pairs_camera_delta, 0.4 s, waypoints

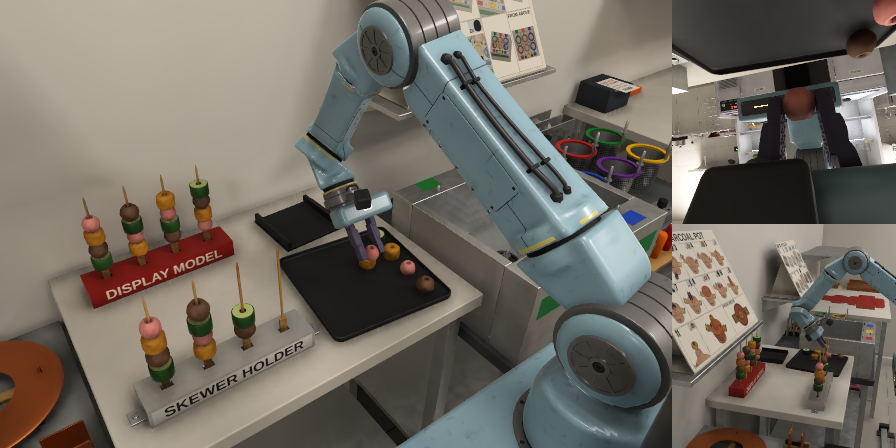R 49 49 942, 36 93 0, 82 -32 47, 25. Base. Camera 669, 0 -82 -57

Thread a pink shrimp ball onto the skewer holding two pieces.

position x=-61 y=-27 z=-66 rotation rx=-0.2 ry=+0.1 rz=-0.1 grip=-5
